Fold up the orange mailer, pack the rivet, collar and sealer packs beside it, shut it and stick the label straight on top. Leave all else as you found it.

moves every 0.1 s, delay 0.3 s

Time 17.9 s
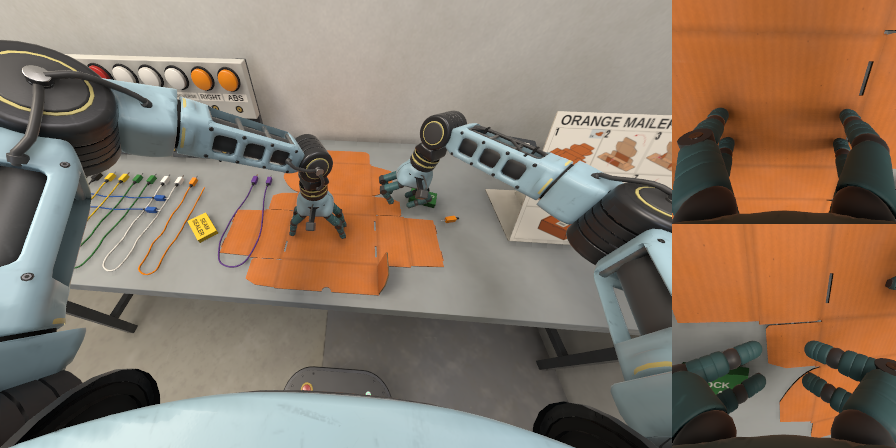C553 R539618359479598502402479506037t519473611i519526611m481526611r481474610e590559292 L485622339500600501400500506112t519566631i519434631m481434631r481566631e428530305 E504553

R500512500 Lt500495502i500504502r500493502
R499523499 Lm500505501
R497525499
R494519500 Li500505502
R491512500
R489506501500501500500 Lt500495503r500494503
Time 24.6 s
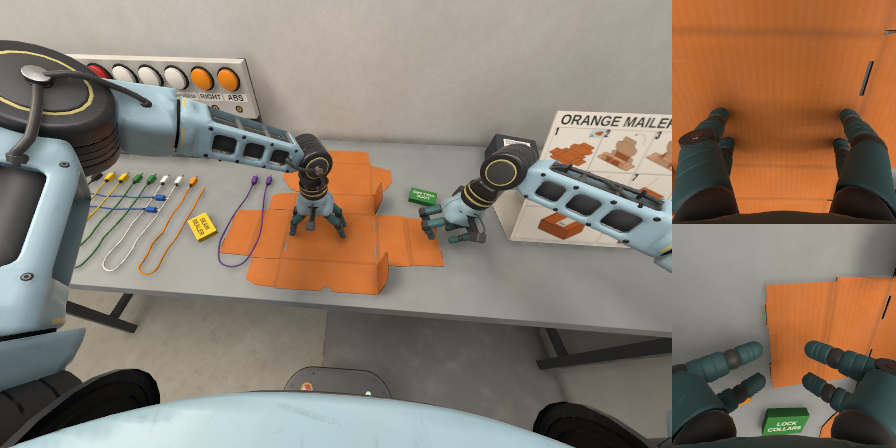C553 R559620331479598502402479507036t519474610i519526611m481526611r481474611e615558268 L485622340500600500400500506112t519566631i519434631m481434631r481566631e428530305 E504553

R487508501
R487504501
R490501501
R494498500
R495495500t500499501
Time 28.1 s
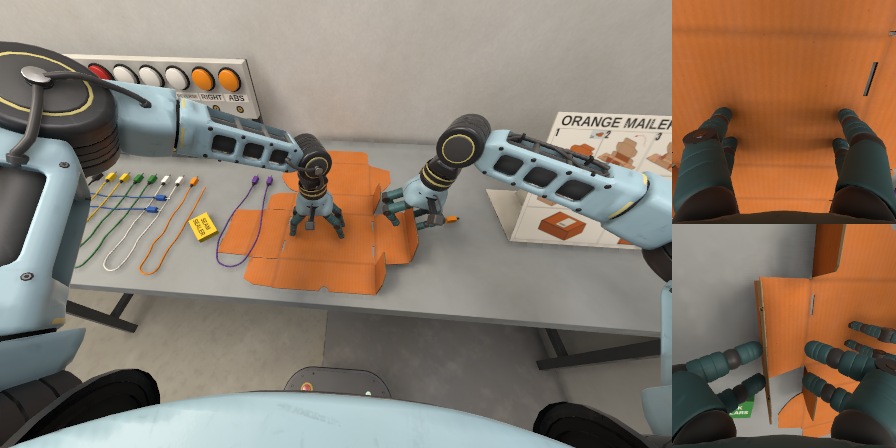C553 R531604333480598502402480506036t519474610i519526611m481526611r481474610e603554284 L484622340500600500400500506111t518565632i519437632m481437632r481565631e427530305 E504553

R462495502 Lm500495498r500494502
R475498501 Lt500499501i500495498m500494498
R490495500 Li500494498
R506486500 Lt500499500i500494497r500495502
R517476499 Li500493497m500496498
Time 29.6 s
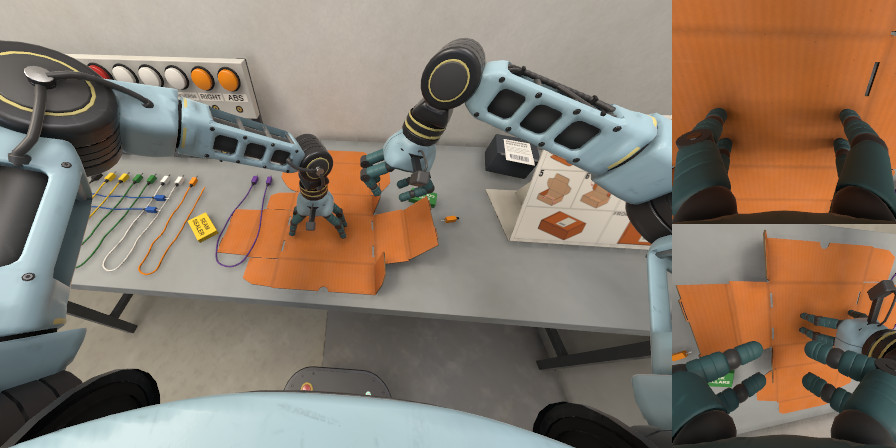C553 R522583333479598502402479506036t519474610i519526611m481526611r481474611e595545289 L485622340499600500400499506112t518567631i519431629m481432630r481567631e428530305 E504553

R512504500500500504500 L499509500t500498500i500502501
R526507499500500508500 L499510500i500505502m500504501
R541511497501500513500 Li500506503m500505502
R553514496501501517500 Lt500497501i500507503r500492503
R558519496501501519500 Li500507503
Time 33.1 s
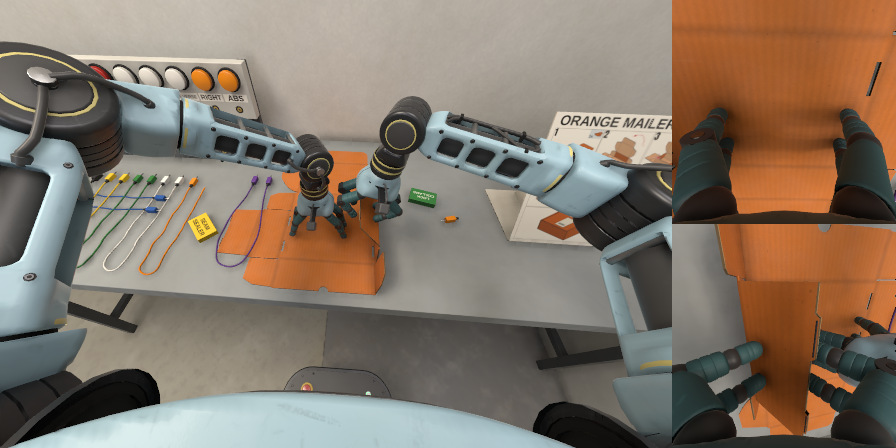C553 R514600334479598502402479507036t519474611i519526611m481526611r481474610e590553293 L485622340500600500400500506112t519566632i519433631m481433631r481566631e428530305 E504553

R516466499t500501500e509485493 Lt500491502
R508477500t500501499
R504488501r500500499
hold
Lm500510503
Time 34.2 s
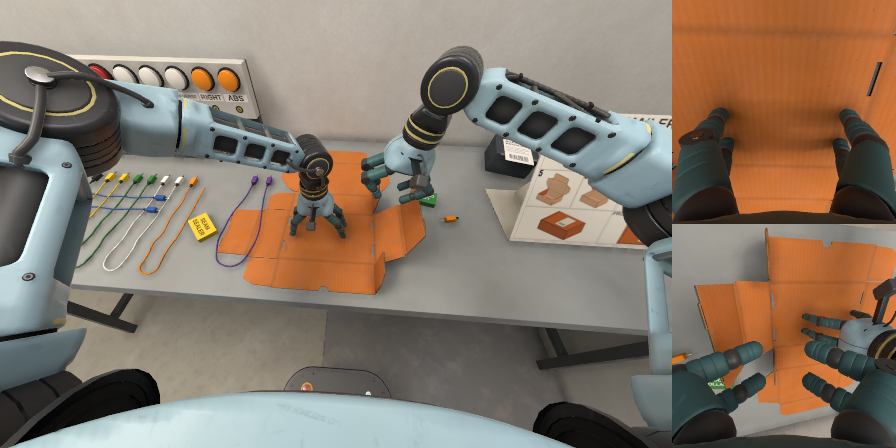C553 R522586333480598502402480507049t519467617i519532617m481532617r481468617e595546289 L484622340500600500400500506106t519560631i519438631m481437631r481562631e427530305 E504553

R467504499500500488500t500484503 L468468499501525498500t500495500i500510500m500511500r500491500
R467507499500500489500t500493500i500508500m500508500r500493500 L466477498502533498500t500495500i500504500m500504500r500496500e459502488
R468513500500500491500m500503500r500497500 L466487499502538498500i500504500m500504500r500496500e460510489
R471518502500500493500 L468495501502541498500t500495500i500507500m500507500r500493500
R474524501 L468498501502541499500t500485500i500523499m500523499r500477499
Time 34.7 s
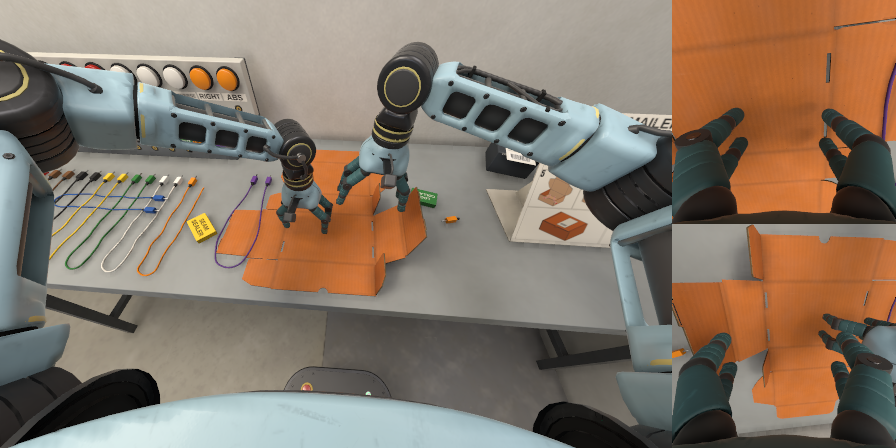C553 R512587333494600500400494507112t519435631i519565631m481565631r481435631e582543296 L475613339502600501404502528078t519547631i519452631m481452631r481548631e416526300 E504553

R478528501 L469499500502541499500t500497500i500505500m500505500r500495500
R481535499 L470498499502541498500t500505500i500495500m500495500r500505500
R485544499e486516504 L470499499502542498500
R489541499e490517503 L470499500502542498500
R495528500e494511502 L470499500502542498500e486507492
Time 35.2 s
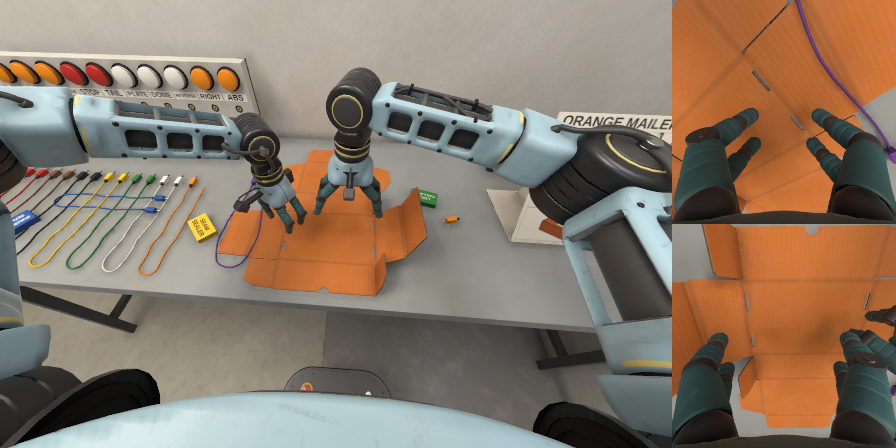C553 R502597334500600500400500507112t519434631i519567631m481566631r481434631e570546299 L462612340506600502435502576062t519540631i519462632m481462632r481538632e402531294 E504553

L470502500502541498500e479510486
L470507499503539498500e481513487
L473513499502532499500
L480519499502521500500
L488519499501511500500
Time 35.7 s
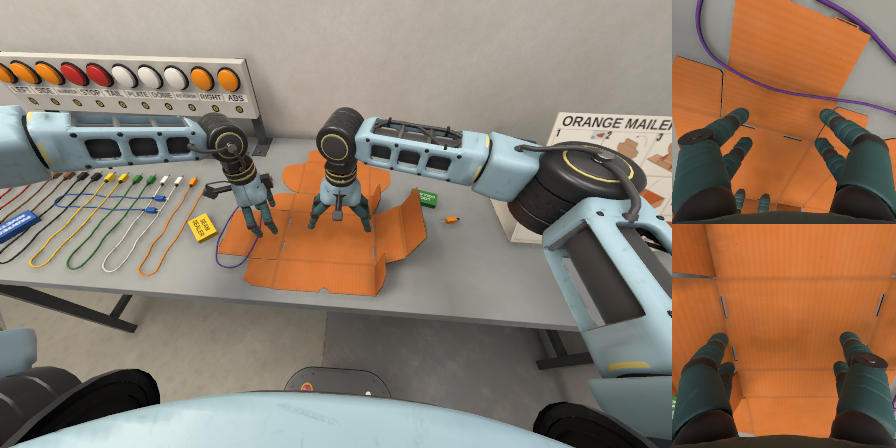C553 R499608334500600500400500507112t519434631i519567631m481566631r481434631e568551300 L450613340510599500488501599073t519545631i519456632m481455632r481544632e392535288 E504553

L495513499
R501509499
R501527499
R500539498
R501539498
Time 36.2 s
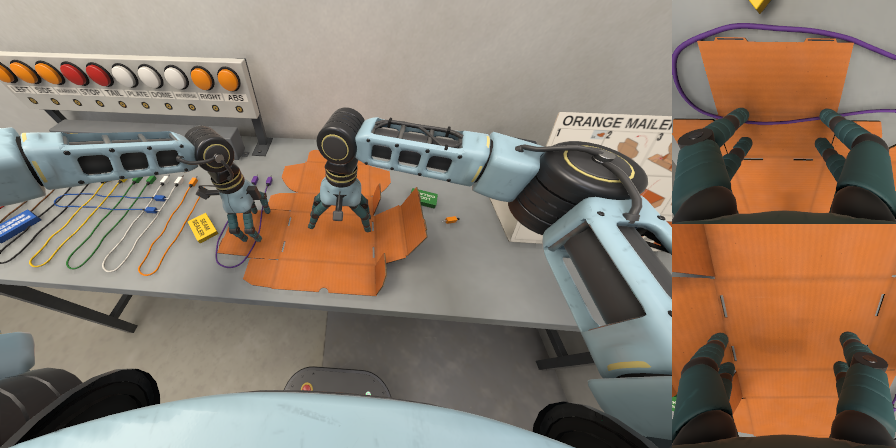C553 R499609334500600500400500507112t519434631i519567631m481566631r481434631e568551300 L445619340511599499507500600073t519545631i519455632m481455632r481544632e390538287 E504553

R501532499
R501524499
R501516499
hold
R501509499i500499500
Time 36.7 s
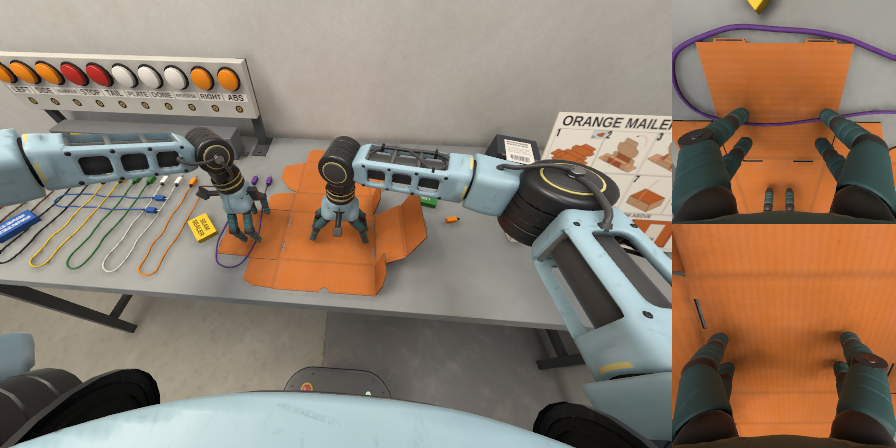C553 R499622334500600500400500507112t519433631i519567631m481566631r481433631e567558300 L444619340511599499507500600073t519545631i519455632m481455632r481544632e390538287 E504553

hold
Rt500502501r500502501
hold
Ri500498501
hold
Rt500503501
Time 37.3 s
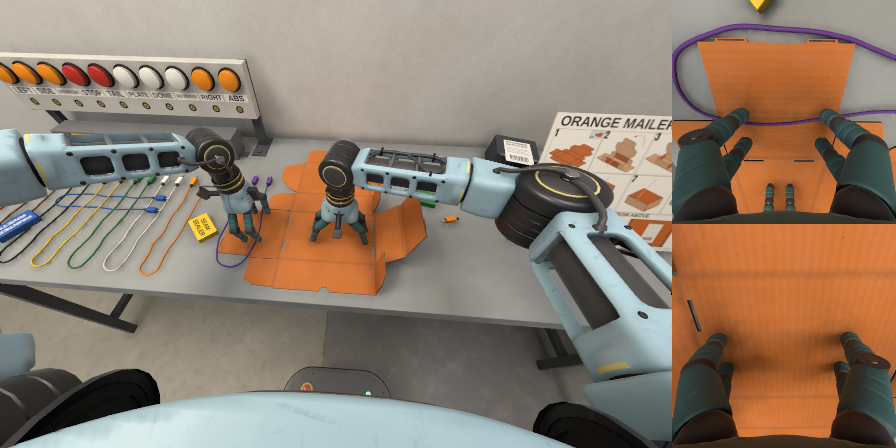C553 R499623335500600501400500507112t518433631i519567631m481566631r481433631e567558301 L444619341511599499507500600073t519545631i519455632m481455632r481544632e390538288 E504553

Rr500503501
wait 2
R501510499m500499501r500503502 L502503500500500508500e509501509
Rt500503502 L503506500501500514500
R501511499i500497502 L503507500501500514500
R503511499t500504502 L502506501
R509511500r500504501 L498504501
R517511502r500504501 L495502501
R526511504i500495501 L493501501
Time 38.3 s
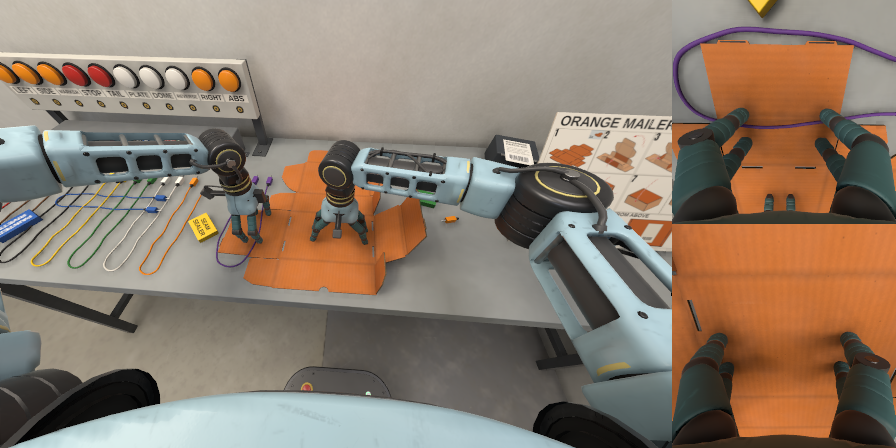C553 R499623335500600501400500507112t518433631i519567631m481566631r481433631e566558301 L445621341498600500507500600073t519545631i519455632m481455632r481544632e394538292 E504553

R534511505t500501500m500496501e524502495 L493500501
R538511506i500492502r500500501e528500493 L493500501
R539511506i500492503m500494502r500499500 L492500501
R538511506t500500499i500491504 L491500501
R537511506m500493503 L491500501
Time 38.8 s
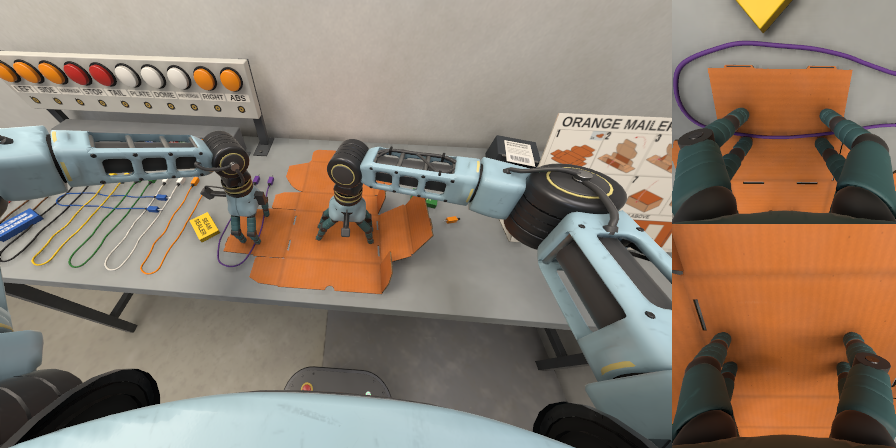C553 R508623337501600500400501507112t519436632i519569629m481569630r481436632e574557300 L442622341497600500507500600073t519545631i519455632m481455632r481544632e394539291 E504553

R538511506t500499500i500490504r500499500 L491500501
R538511506m500492503r500499499 L492501501
R535511505t500499500i500489504r500499499 L494501501
R530511504t500499500m500492503r500499499
Ri500489504m500492503r500499500
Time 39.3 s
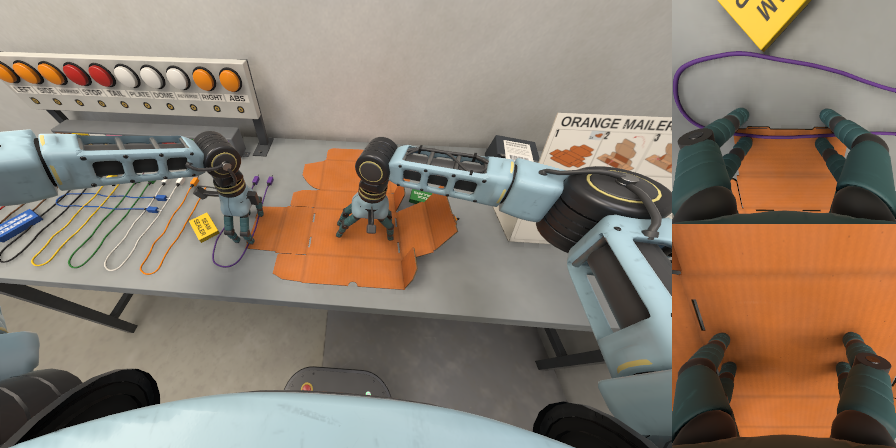C553 R519623339501600501400501507112t519435631i519569630m481568630r481435632e584557297 L438622341497600500507500600073t519545631i519455632m481455632r481545632e392539289 E504553

R511511501i500489504r500499500
Ri500488504m500492503
Rm500492503r500499500 Lm500500499r500501499
Rm500492503
Rm500492503
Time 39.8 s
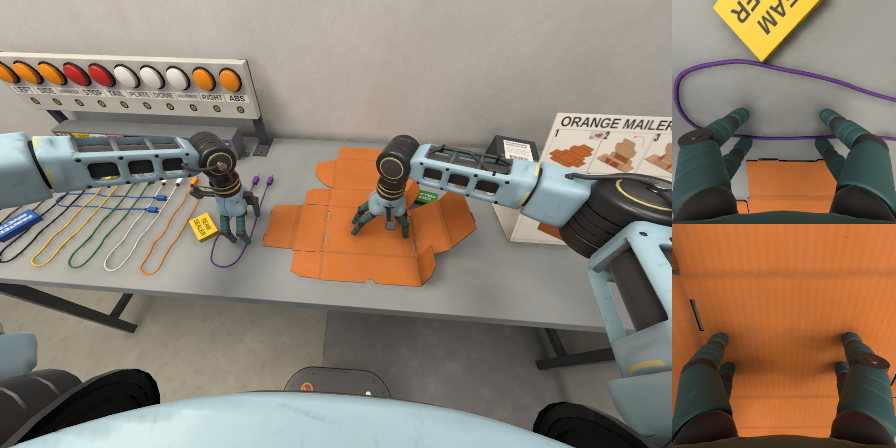C553 R526623340500600501400500507112t519434631i519567631m481567631r481434631e587557295 L437622341497600500507500600073t519545631i519455632m481455632r481545632e391539289 E504553

Rm500492503
Ri500488504
Rm500492503
hold
L503500501
Rr500500501
Rm500491503
Rt499501501r500501501
Ri500488504r500501500
hold
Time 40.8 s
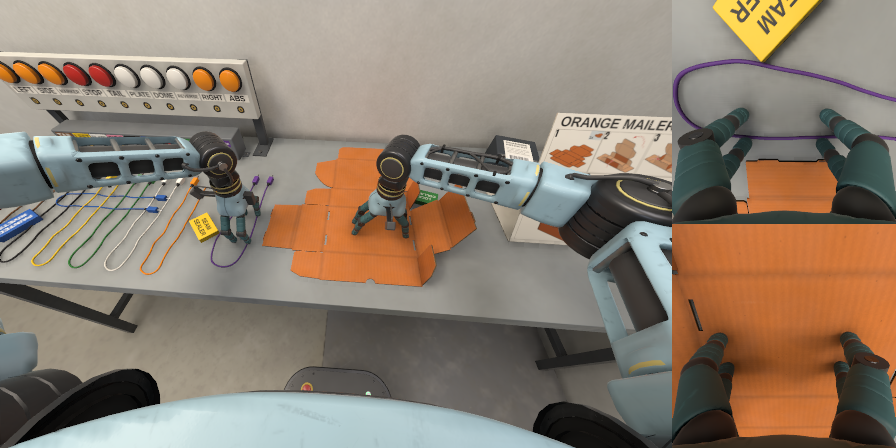C553 R526623340500600501400500507112t519433631i519566631m481566631r481433631e588557295 L437622342497600500507500600073t519545631i519455632m481455631r481545631e392539289 E504553

hold
R504511499 L504486499500498500500t500493492i500510487m500513486r500487486
R503511499t500502501 L508474497499494500500t500486483i500513483m500516482r500483482
Ri500488504r500502501 L517472492498482498500t500485483i500514483m500514484
R503511499 L524479486497470497500t500489487i500510488m500508489r500492489
L529487482496461496500t500498499i500506497m500505498r500495498
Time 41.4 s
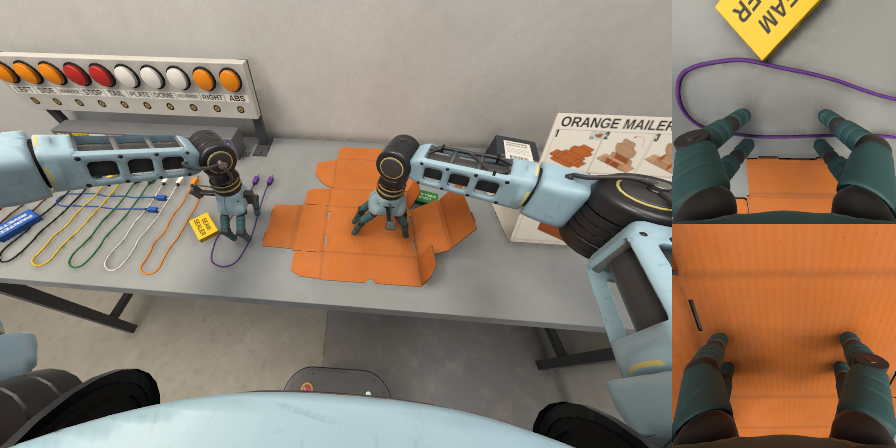C553 R526623340500600501400500507112t518433631i519566631m481566631r481433631e587557295 L438619341497600500505500600057t519537624i519464623m481466622r481535622e391538288 E504553

Rt500503500m500493502 L531494479495457495500t500498497i500502497m500502497r500498497
Rr500503501 L532497479495456494500t500496497i500506497m500506497r500494497
Rt500504501 L532498478495456494500t500489494i500514493m500514493r500486493
Rr500504501 L532499478495455495500t500499500i500502499m500501499r500498499
L532499478495455495500t500504501i500495500m500495501r500505501
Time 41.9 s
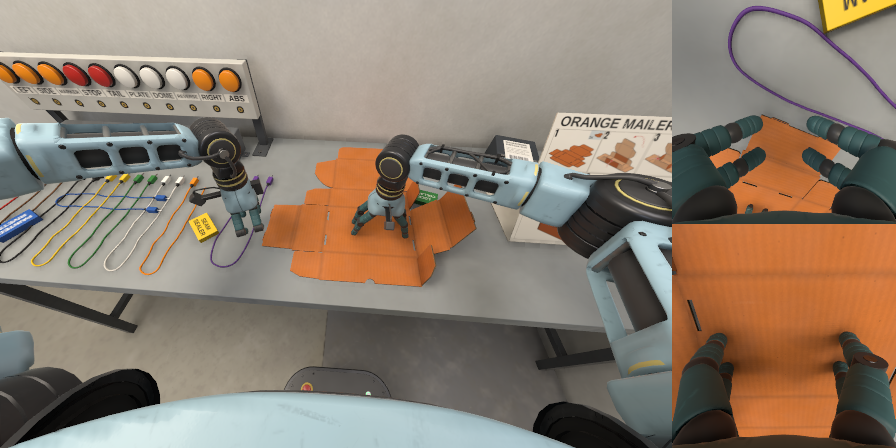C553 R526623340499600501400499507112t519433630i519566631m481565631r481432631e587557295 L448613334504600496456505590036t519526611i519474612m481475611r481525611e391536288 E504553

Rt500505502i500489503 L532499478495455494500e502495500
Rr500505502 L533500478495455494500i500495501
L535504477495456494500
L537509476496459495500
Rm500494502 L533514478497470496500
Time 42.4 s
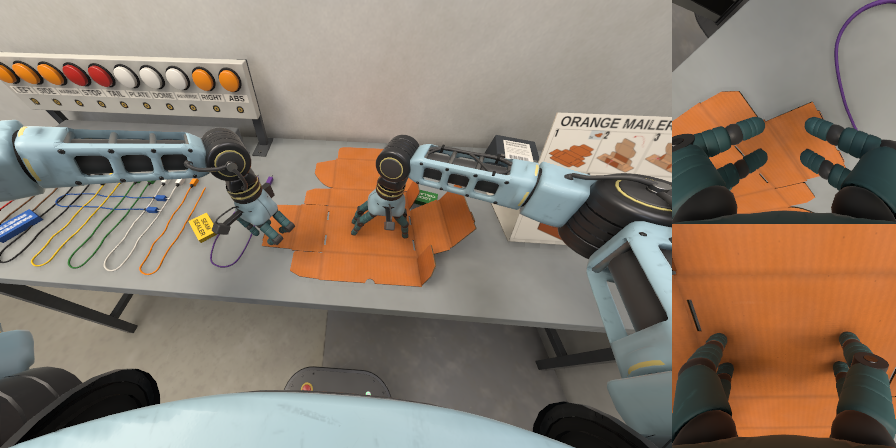C553 R526623340499600501400499507112t519433630i519566631m481565631r481433630e587557295 L461612325514599496412515546036t519526611i519474610m481475610r481525610e392535289 E504553

Rt500506503m500494503 L527517482498482497500
Rr500506503 L518514489
L510508495499496499500
hold
Ri500489504
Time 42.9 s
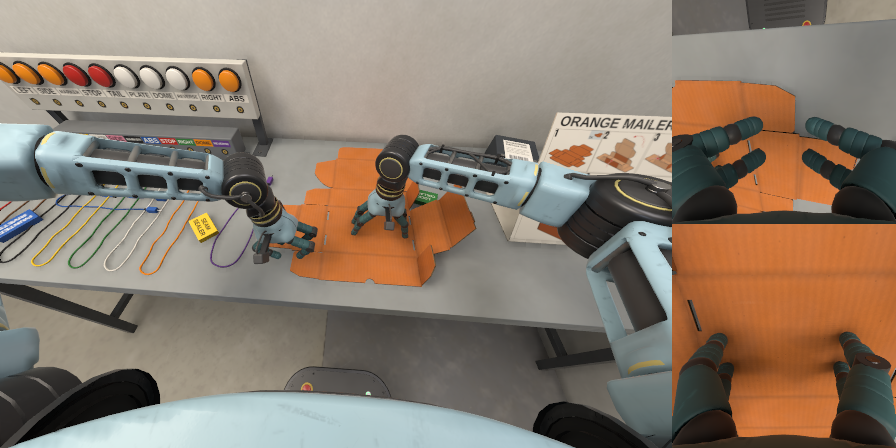C553 R526623340500600501400500507112t519433631i519566631m481566631r481433631e587557295 L473617317520598499402521508036t519526611i519474611m481474611r481526611e396534292 E504553

hold
Rt500506502
Rr500506502 L501500500
L501502500
Rm500493502 L501512500
L502523501
L504524501
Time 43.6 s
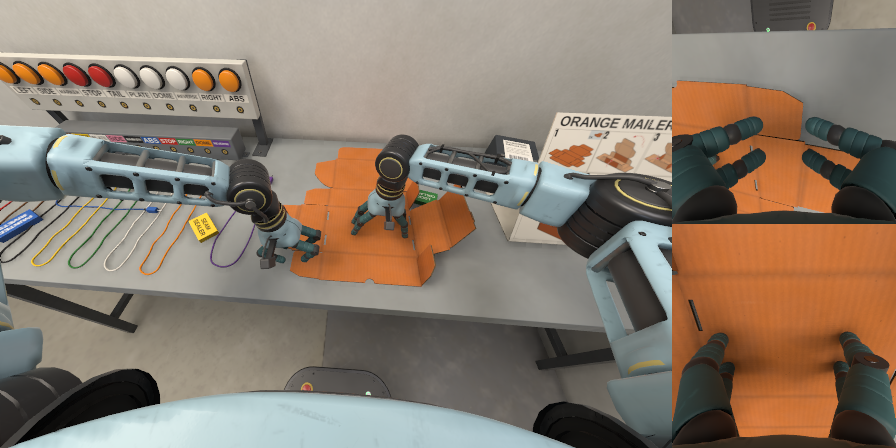C553 R526623340500600501400500507112t519434631i519566631m481566631r481434631e587557295 L474618317521598499402521506036t519526611i519474611m481474611r481526611e397535293 E504553

L506519500
L510511499e511501508
L512506499
Rr500506502 L510502500
L507499500
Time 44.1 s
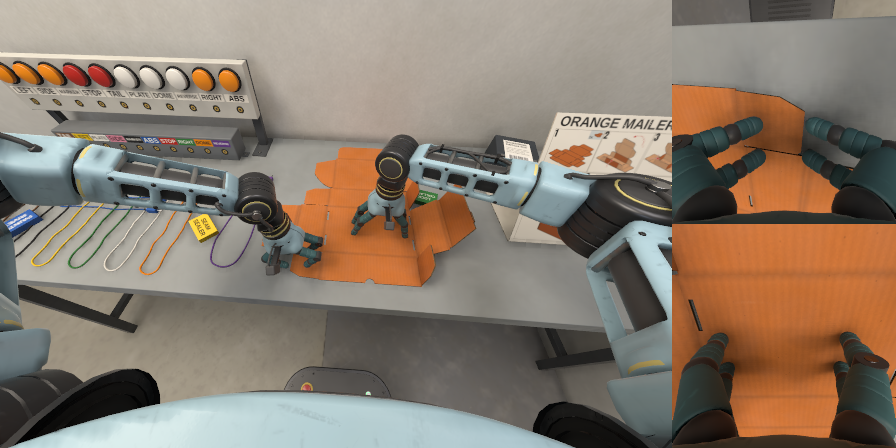C553 R526623340500600501400500507112t519434631i519566631m481566631r481434631e587557295 L475626316521598499402521506036t519526611i519474611m481474611r481526611e399538296 E504553

L506497500
L506494500
Rm500494502 L506490500t500499499
Rt500507502r500507502 L507487500t500499500i500501500m500501500
L508485500t500497498i500504498m500504498r500496498
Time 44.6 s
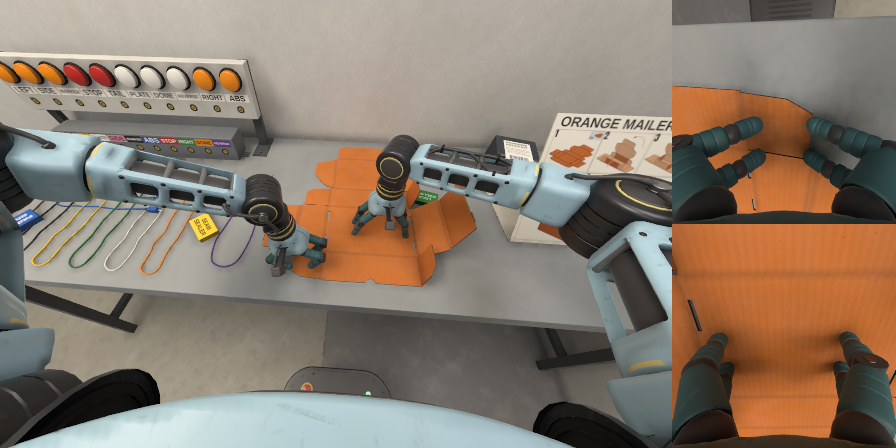C553 R526623340500600501400500507112t519433631i519566631m481566631r481433631e587557295 L477625316520598499402521506038t519528612i519474611m481474611r481528612e402537297 E504553

L510483500t500495498i500507497m500506497r500492497
Rr500507503 L512482500t500493496i500508496m500508496r500490495
L515482500t500496499i500502500m500502500r500494498
Rt500507503r500508503 L517484500
Rm500495502 L517485500t500498501i500497502m500497502r500497500
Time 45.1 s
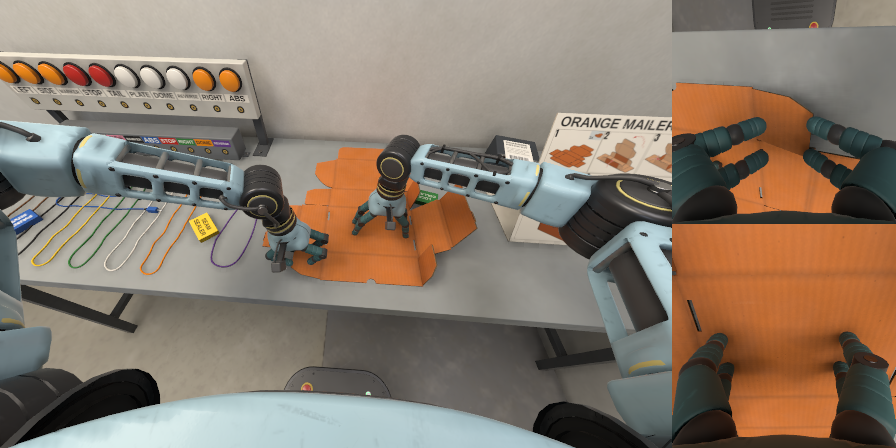C553 R526623340499600501400499507112t518433630i519566631m481565631r481433630e588557295 L479619316521598499402521506031t519527611i519479608m481479608r481527611e402534296 E504553

Ri500490503 L507486501t500499500i500497501m500497501r500497500
Rt500508503r500508503 L494490501i500497501m500497501r500498500
Rm500495502r500508503 L482505502t500498498i500499499m500499499r500498498
L475522502t500501500i500496501m500496501r500502500
L480536501t500501500r500502500e492514498
